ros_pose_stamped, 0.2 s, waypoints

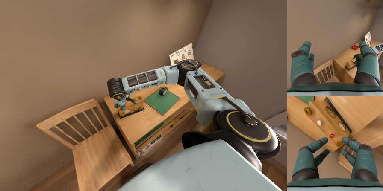R 497 -140 196, 37 -15 -92, -55 76 -35, 32, tips 19 -24 131, 19 24 131, -19 24 131, -19 -24 131. L 435 197 561, 79 -60 -14, -61 -79 -1, 112, tips 19 66 131, 19 -66 131, -19 -66 131, -19 66 131. Base. Head -33 48. Camera 118 -43 674, 55 -37 -75, -55 -83 0
right_pose: {position: {x: 0.4972, y: -0.1398, z: 0.1957}, orientation: {x: -0.320, y: 0.925, z: -0.136, w: 0.152}}
right_gripper: {position: 0.0317}
right_thumb: {thumb_x: 0.0186, thumb_y: -0.0240, thumb_z: 0.1310}
right_index: {index_x: 0.0186, index_y: 0.0238, index_z: 0.1313}
right_middle: {middle_x: -0.0186, middle_y: 0.0239, middle_z: 0.1313}
right_ring: {ring_x: -0.0186, ring_y: -0.0239, ring_z: 0.1312}
left_pose: {position: {x: 0.4355, y: 0.1975, z: 0.5613}, orientation: {x: 0.715, y: -0.245, z: 0.621, w: 0.208}}
left_gripper: {position: 0.1117}
left_thumb: {thumb_x: 0.0186, thumb_y: 0.0661, thumb_z: 0.1310}
left_index: {index_x: 0.0186, index_y: -0.0661, index_z: 0.1310}
left_middle: {middle_x: -0.0186, middle_y: -0.0661, middle_z: 0.1310}
left_ring: {ring_x: -0.0186, ring_y: 0.0662, ring_z: 0.1310}
base: {forward: 0.0000, left: 0.0000, turn_left: 0.000}
head: {pan: -0.584, tilt: 0.845}

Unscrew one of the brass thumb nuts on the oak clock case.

right_pose: {position: {x: 0.5380, y: -0.1248, z: 0.1718}, orientation: {x: -0.102, y: 0.986, z: -0.040, w: 0.128}}
right_gripper: {position: 0.0314}
right_thumb: {thumb_x: 0.0186, thumb_y: -0.0236, thumb_z: 0.1312}
right_index: {index_x: 0.0186, index_y: 0.0241, index_z: 0.1314}
right_middle: {middle_x: -0.0186, middle_y: 0.0241, middle_z: 0.1314}
right_ring: {ring_x: -0.0186, ring_y: -0.0238, ring_z: 0.1314}
left_pose: {position: {x: 0.4356, y: 0.1977, z: 0.5612}, orientation: {x: 0.715, y: -0.245, z: 0.621, w: 0.208}}
base: {forward: -0.0001, left: -0.0001, turn_left: 0.000}
